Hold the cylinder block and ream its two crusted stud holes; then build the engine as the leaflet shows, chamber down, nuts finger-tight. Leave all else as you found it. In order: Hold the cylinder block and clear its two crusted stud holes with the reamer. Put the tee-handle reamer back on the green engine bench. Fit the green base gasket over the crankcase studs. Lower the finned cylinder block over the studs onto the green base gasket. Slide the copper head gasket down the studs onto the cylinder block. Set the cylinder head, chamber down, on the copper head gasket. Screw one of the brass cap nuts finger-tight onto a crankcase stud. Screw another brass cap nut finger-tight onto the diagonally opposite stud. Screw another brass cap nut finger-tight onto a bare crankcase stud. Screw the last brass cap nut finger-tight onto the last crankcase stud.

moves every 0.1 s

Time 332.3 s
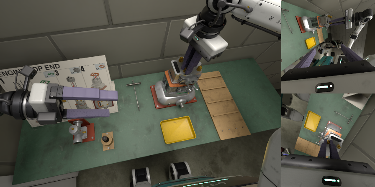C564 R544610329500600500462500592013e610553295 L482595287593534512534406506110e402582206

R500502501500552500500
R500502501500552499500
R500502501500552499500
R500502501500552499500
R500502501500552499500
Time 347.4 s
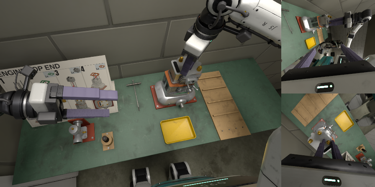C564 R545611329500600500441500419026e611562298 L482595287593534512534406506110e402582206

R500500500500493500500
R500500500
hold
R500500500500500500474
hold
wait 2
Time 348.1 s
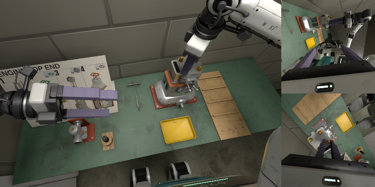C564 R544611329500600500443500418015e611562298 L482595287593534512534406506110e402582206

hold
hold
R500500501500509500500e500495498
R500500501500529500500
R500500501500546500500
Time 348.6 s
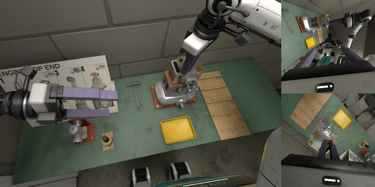C564 R544611329500600500422500437013e611561298 L482595287593534512534406506110e402583206

R500500501500553500500
R501500501500554500500
R501500501500554500500
R501500501500554500500e501491497
R501500501500554500500
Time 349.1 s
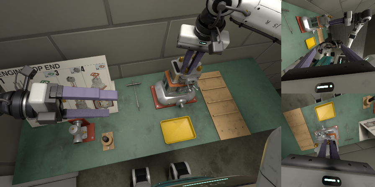C564 R544611329500600500405499531013e611558296 L482594287593534512534406506110e402582206

R501500501500554499500
R501500501500554499500
R501500501500554500500
R501500501500553500500e500491496
R501500501500554499500
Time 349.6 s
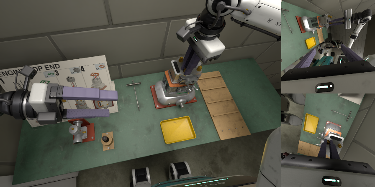C564 R544611329500600500474500597013e611554295 L482595287593534512534406506110e402583206

R501500501500554499500
R501500501500554499500
R501500501500554499500
R501500501500554499500e498489495
R501500501500554499500
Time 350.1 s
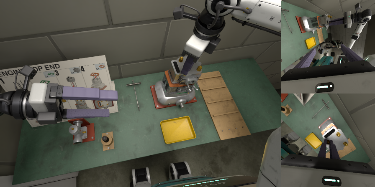C564 R544611329500600500567500574013e610549293 L482594287593534512534406506110e402582206

R501500501500554499500
R501500501500554499500
R501500501500553500500
R501500501500553500500e496488494
R501500501500554499500
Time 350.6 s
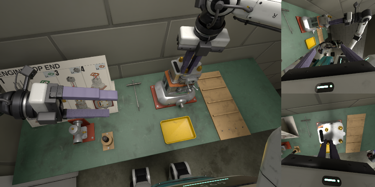C564 R544611329500600500599500484013e609544290 L482594287593534512534406506110e402582206

R501500501500554499500
R501500501500553499500
R501500501500553499500
R501500501500554499500
R501500501500554499500e492487491
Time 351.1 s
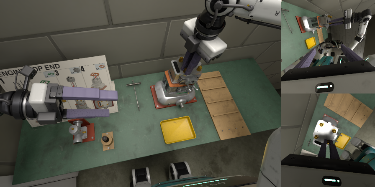C564 R544611329500600500539500408013e607539287 L482595287593534512534406506110e402582206

R501500501500553499500
R501500501500553499500
R501500501500545499500
R501500501500525499500
hold
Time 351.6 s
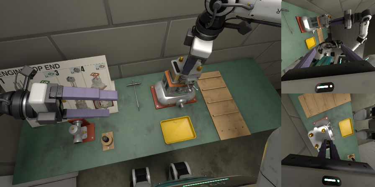C564 R544611329500600500469500405013e604534283 L482595287593534512534406506110e402582206

hold
R501500501500500500513
hold
hold
hold
R500500500500498499500
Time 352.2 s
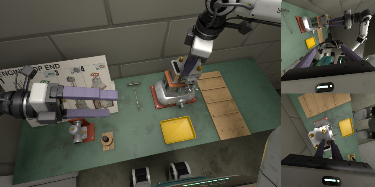C564 R545611329500600500469500405026e604534283 L482595287593534512534406506110e402582206

R499500500500482499500
R499500500500461500500
R500501500499449501500
R501501499499447500500
R500500500500447500500e505508506
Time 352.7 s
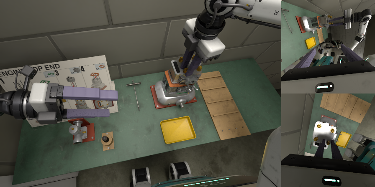C564 R545612329500600499545499411026e606538287 L482595287593534512534406506110e402582206

R499500500500447500500
R500500500500447500500
R501500500500447501500
R500500500500447501500
R500500500500447500500
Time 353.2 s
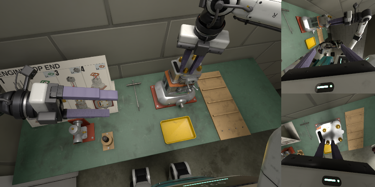C564 R545611329500600500599500489026e609544290 L482595287593534512534406506110e402582206

R500500500500447500500
R500500500500447500500e502507503
R500500500500447500500
R499500500500447501500
R500501500500447501500
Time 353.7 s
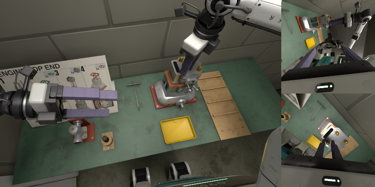C564 R544611329500600500563500578026e610549293 L482595287593534512534406506110e402582206

R501501500500447500500
R500500500500447500500e500506503
R500500500500447500500
R500500500500447500500
R500500500500447500500
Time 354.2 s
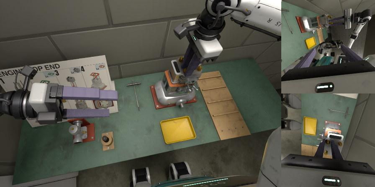C564 R545612329500600500469500595026e611554295 L482595287593534512534406506110e402582206

R500500500500447500500
R500500499500447500500
R500500500500447500500e500505502
R499500500499446500500
R499500500500446500500
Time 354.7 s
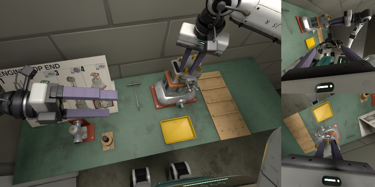C564 R544611329500600500403500525026e611557296 L482595287593534512534406506110e402582206

R500501500500447500500
R500500500500447500500
R500500500500447500500e499503501
R500500500500447500500
R500500500500449500500
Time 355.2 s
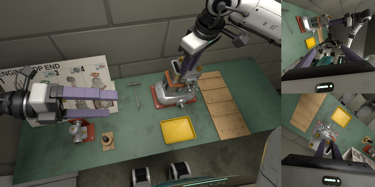C564 R544611329500600500426500432026e611561298 L482595287593534512534406506110e402582206

R500500500500465500500
R500500500500486500500
R500500500500497500500
hold
hold
R500500500500500500474
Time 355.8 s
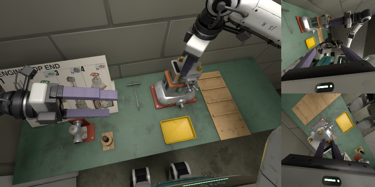C564 R544612329500600500443500418026e611562298 L482595287593534512534406506110e402582206

hold
hold
hold
R501500501500502500500
R501500501500519500500
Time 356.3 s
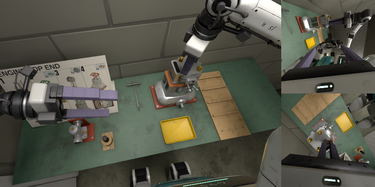C564 R544612329500600500440500420013e611562298 L482595287593534512534406506110e402582206

R501500501500539500500
R501500501500551500500
R501500501500554500500e500492498
R501500501500554500500
R501500501500554500500
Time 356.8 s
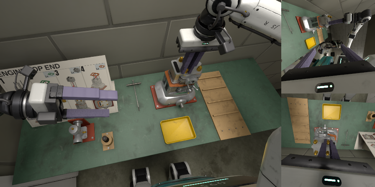C564 R544612329500600500400500501013e611559297 L482595287593534512534406506110e402582206

R501500501500554500500
R501500501500554499500
R501500501500554499500e499490496
R501500501500554500500
R501500501500554500500
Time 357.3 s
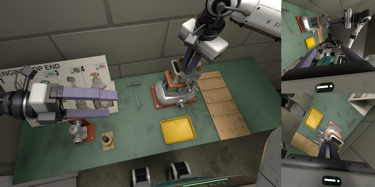C564 R544612329500600500447500585013e611555296 L482595287593534512534406506110e402583206

R501500501500554499500
R501500501500553499500
R501500501500553499500e499490496
R501500501500554499500
R501500501500554499500
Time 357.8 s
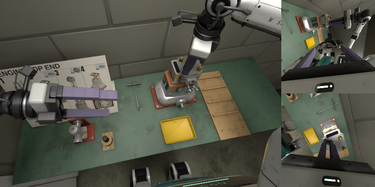C564 R544612329500600500543500590013e611551294 L482594287593534512534406506110e402582206

R501500501500554499500
R501500501500553499500
R501500501500553499500e497489494
R501500501500554499500
R501500501500554499500
